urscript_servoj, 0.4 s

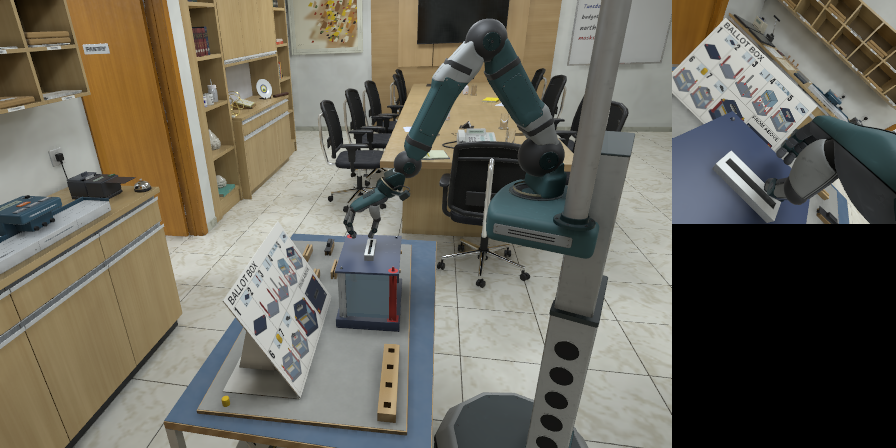R joints -32 24 131 -16 4, 461 275 250, 4 7 -100, 87 49 7, 33, tips 15 23 124, 21 71 126, 4 70 125. Torso joints 817. Base. Camera -136 1274 807, 52 -75 -41, -83 -55 -4
servoj([-0.5648, 0.4234, 2.2800, -0.2770, 0.0711])
rq_move(168)
set_thumb([0.015, 0.023, 0.124])
set_index([0.021, 0.071, 0.126])
set_middle([0.004, 0.070, 0.125])
set_torso([0.817])
set_base([0.000, 0.000, 0.0000])

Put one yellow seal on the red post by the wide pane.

servoj([-0.4546, 0.5445, 2.0310, -0.1491, -0.1601])
rq_move(169)
set_thumb([0.014, 0.022, 0.124])
set_middle([0.004, 0.071, 0.125])
